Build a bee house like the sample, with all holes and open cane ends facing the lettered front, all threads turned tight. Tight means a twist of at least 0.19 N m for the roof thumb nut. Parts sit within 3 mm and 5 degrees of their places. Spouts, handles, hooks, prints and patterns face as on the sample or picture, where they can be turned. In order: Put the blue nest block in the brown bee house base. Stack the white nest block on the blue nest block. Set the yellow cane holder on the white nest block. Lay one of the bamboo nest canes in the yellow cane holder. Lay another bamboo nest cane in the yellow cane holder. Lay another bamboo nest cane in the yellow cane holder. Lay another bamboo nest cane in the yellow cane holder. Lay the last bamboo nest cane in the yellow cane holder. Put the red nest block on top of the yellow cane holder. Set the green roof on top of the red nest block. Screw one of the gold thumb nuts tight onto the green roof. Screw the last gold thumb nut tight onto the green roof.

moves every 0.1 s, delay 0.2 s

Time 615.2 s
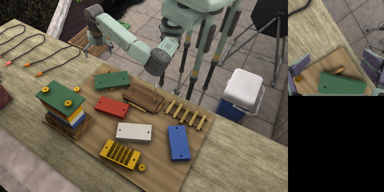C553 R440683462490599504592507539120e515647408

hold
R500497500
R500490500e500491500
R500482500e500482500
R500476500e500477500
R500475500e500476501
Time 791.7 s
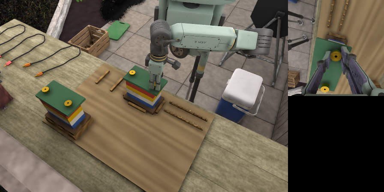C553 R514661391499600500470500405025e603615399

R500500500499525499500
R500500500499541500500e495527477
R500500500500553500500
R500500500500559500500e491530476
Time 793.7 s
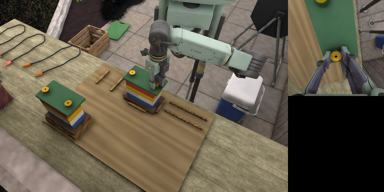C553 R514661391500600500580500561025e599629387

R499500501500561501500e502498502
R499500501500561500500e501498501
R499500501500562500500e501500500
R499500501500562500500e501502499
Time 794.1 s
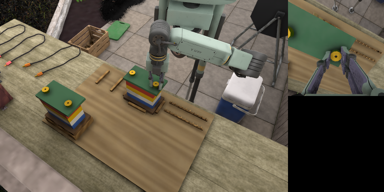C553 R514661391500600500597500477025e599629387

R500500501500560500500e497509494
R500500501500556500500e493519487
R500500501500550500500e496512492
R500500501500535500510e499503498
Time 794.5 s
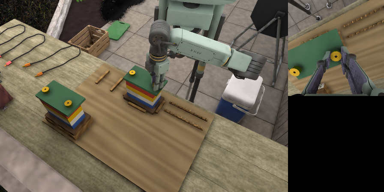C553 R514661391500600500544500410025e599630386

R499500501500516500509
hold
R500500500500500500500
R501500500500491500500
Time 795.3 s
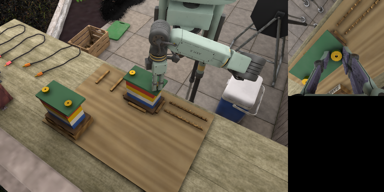C553 R514661391499600500528500404034e599631385

R500500499500440500500e505483515
R500500499501438501500e502496505
R500500500501439501500e501500501
R500500500500438500500e501497502
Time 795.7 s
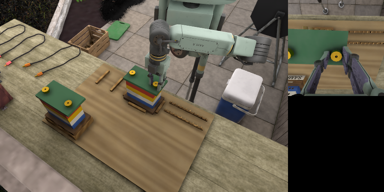C553 R514661391500600500590500456034e602619394

R500500500500439500500e500500500
R500500500500438500500e500502498
R500500500500440500500e500501499
R500500500500438500500e500500500
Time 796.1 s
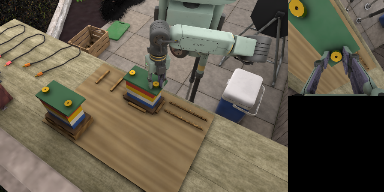C553 R514661391500600500590500543034e602619395

R500500500500439501500e500503499
R500500500501439501500e500503498
R500500500501438500500e500501499
R500500500500439500500e500498501
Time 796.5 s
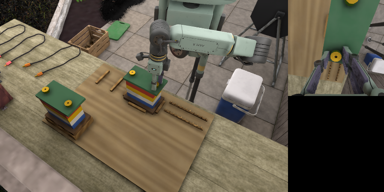C553 R514661391499600499524501597034e602620394

R500500500500438500500e500501499
R500500500500438500500e500501499
R500500500501439500500e500499501
R500500500500439500500e501497503
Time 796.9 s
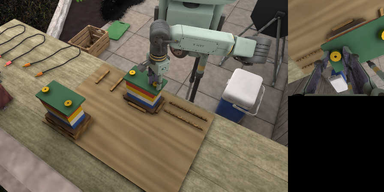C553 R514661391500600500439500580034e602620394

R500499500500439500500e500501499
R500500500500438500500e500502498
R500500500500440501500e501499501
R500500500500440500500e501497503
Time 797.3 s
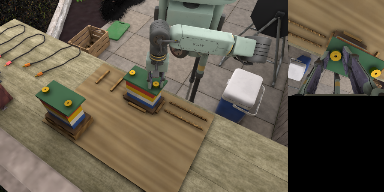C553 R514661391500600500400500502034e602619394

R500500500501438500500e500498502
R500500500501443500500e502490509
R500500500500450500500e503487511
R500500500500465500500e501495504
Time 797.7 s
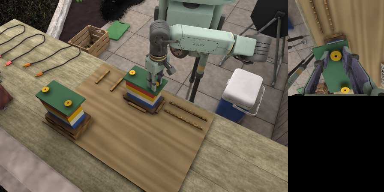C553 R514661391500600500434500425034e602619395

R500500500500484500500
hold
R500500500500500500500
hold
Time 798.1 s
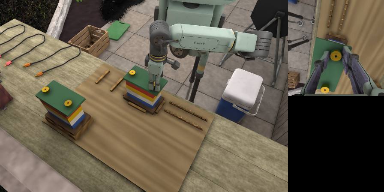C553 R514661391500600500469500405034e603616397

R500500500500500500466
hold
hold
hold
hold
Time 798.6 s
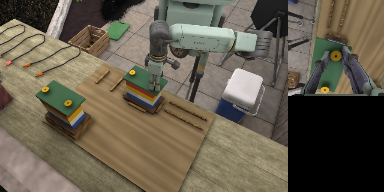C553 R514661391500600500469500405029e603616398

hold
hold
hold
R500500499500509500500
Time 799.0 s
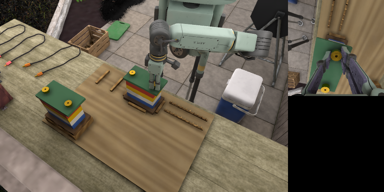C553 R514661391500600500469500405026e603616398

R500500499500525500500e498518485
R500500499500541500500
R500500499500552500500e492534473
R500500499500560500500e493527479
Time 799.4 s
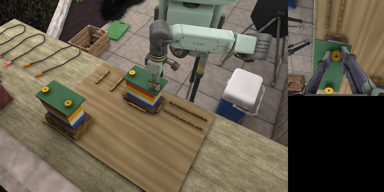C553 R514661391500600500454500411025e602619395

R500500499500562500500e496512491
R500500499499561501500e499504498
R499500499499562501500e500503499
R499500499500563500500e501498501
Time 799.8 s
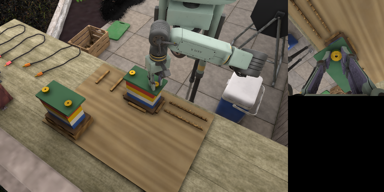C553 R514661391500600500404500471025e600629387

R499500499500561500500e501498502
R499500499499562500500e500500500
R499500500499562500500e499502498
R499500500500563500500e499501498
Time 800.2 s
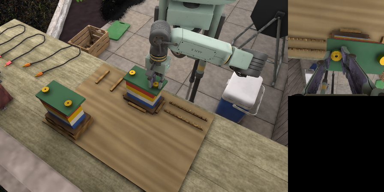C553 R514661391500600500417500557025e600629387

R499500500500561500500e499500500
R499500500499562500500e500499501
R499500500499563500500e500500500
R499500500499563500500e501497502
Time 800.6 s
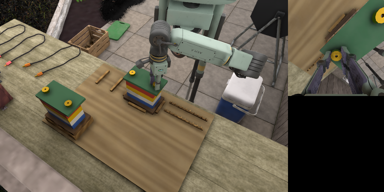C553 R514661391500600500491500600025e600629387

R499500501499562500500e501497502
R499500501499561500500e500498501
R499500501500562500500e500501499
R499500501500562500500e500502499
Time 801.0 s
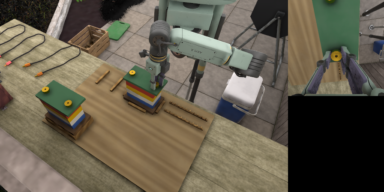C553 R514661391500600500572500569025e600629387

R499500501500561500500e500503498
R500500501500560500500e500503498
R500500501500562500500e500501499
R500500501500562500500e501500500
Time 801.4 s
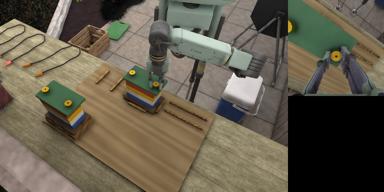C553 R514661391500600500599500488025e599629387

R500500500500562500500e497509494
R500500500499556500500e497509494
R500500500499551500500e495512492
R500500500499536500500
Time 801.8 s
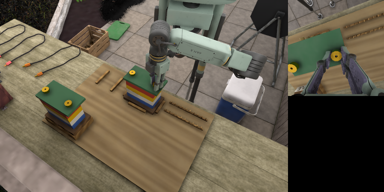C553 R514661391500600500554500416025e599631386

R500500500500516500500
R500500500500504500500
hold
hold
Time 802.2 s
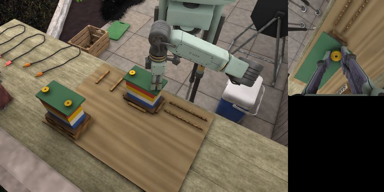C553 R514661391500600500504500400025e597636382

R500500500500500500510
R500500500500500500509
hold
hold
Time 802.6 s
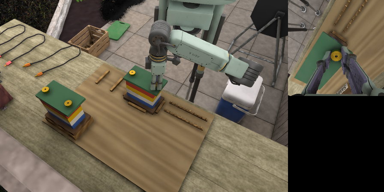C553 R514661391500600500504500400029e597636382

hold
hold
R500500500500483500500
R500500500500465500500e510477516
R500500500500452500500
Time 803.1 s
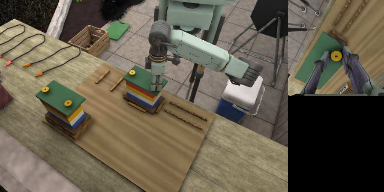C553 R514661391499600500506500400034e597636382

R500499500500444500500e512464527
R500500499500441500500e509469524
R500500499500440501500e504487511
R500500500500439501500e502500502
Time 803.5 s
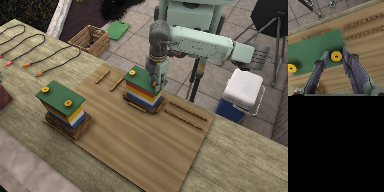C553 R514661391500600500571500430034e601624391

R500500500501438501500e501500501
R500499500501438500500e501497502
R500499500500439500500e500497502
R500500500500440500500e500501500
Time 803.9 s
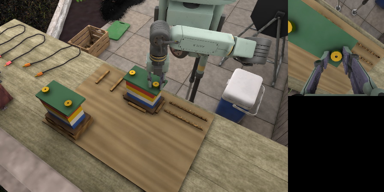C553 R514661391499600500599501511034e602620394

R500500500500439500500e500502499
R500500499501439500500e500501499
R500500500500439500500e501500500
R500500500500440500500e501500500
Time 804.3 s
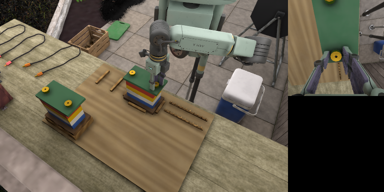C553 R514661391500600500555500584034e602620394

R500500500500441500500e500503498
R500500500500447500500e500502498
R500500500500457500500e501502499
R500500500500474500500
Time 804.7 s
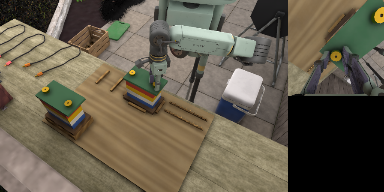C553 R514661391500600500472500596034e602620394

hold
R500500500500498500500
hold
hold
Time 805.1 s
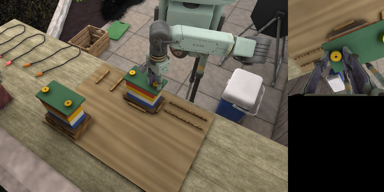C553 R514661391500600500444500583034e602620394

R500500500500501500466
hold
hold
hold
hold
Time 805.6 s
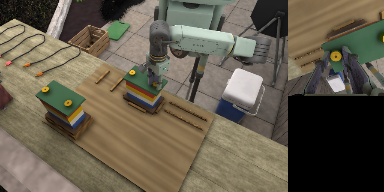C553 R514661391500600500444500583029e602620394

hold
hold
hold
R500500500500502500500
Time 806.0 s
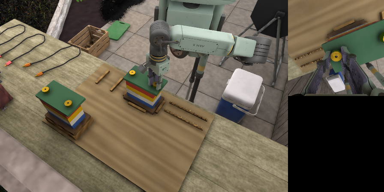C553 R514661391500600500444500583025e602620394

R500500500500516500500
R499500501500533500500
R499500501500548500500
R499500501500557500500e493520484
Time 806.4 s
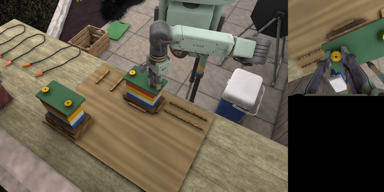C553 R514661391500600500451500587025e602621393

R499500501500561500500e497509493
R500500501500562500500e500501499
R500500501500562500500e501500500
R500500501500561500500e501500500
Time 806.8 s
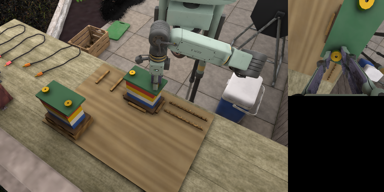C553 R514661391500600500525500597025e599629387

R500500501500560500500e501497503
R500500501500561500500e502497503
R500500501499562500500e501500501
R500500501499561500500e500501499
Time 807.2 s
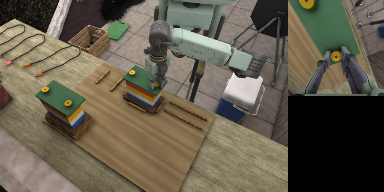C553 R514661391500600500591500541025e600629387

R501500501500561500500e500503498
R501500501500560500500e500502499
R501500500500561500500e500503499
R501500500500561500500e495514491
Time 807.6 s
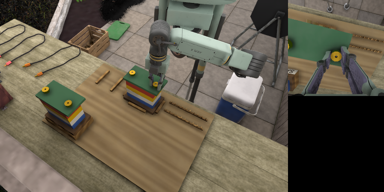C553 R514661391500600500589500455025e600629387

R500500500500553500500e493517488
R499500500500545500500e496509493
R499500500500527500500
hold
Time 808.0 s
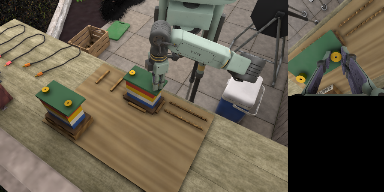C553 R514661391500600500527500404025e598633384

R499500501
hold
R499500501500503501510
R499500501500503501509
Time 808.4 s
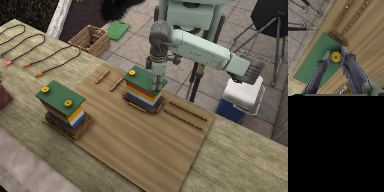C553 R514661391500600500506500400025e598634384

R500500500500501500500
R500500500
hold
hold
